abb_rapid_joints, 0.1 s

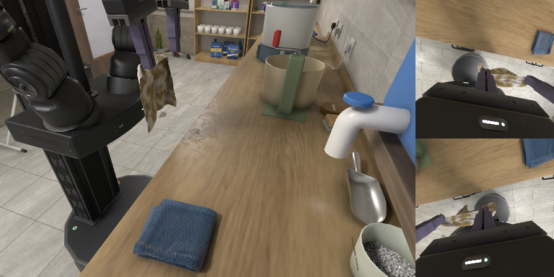R joints -10 -15 13 117 -9 78 24, 344 -129 1128, 7 16 -98, 1 -99 -16, 2. L joints -63 -2 -21 112 -12 75 45, 343 15 1128, 7 -16 -98, -1 -99 16, 2. Torso joints 543. Camera 648 -600 1296, -25 78 -58, 95 32 2
T_ROB_R: MoveAbsJ [-10.4,-14.7,12.8,117.2,-8.6,77.8,23.9], vmax, fine, tool0;
T_ROB_R: g_MoveTo 2.2;
T_ROB_L: MoveAbsJ [-62.8,-2.1,-20.6,111.8,-11.9,74.8,44.8], vmax, fine, tool0;
T_ROB_L: g_MoveTo 1.7;
Set_torso [543.0];

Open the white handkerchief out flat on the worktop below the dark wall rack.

T_ROB_R: MoveAbsJ [-10.4,-14.8,12.8,117.1,-8.8,77.9,23.9], vmax, fine, tool0;
T_ROB_R: g_MoveTo 5.3;
T_ROB_L: MoveAbsJ [-62.8,-2.0,-20.7,111.7,-12.0,74.9,44.8], vmax, fine, tool0;
T_ROB_L: g_MoveTo 2.3;
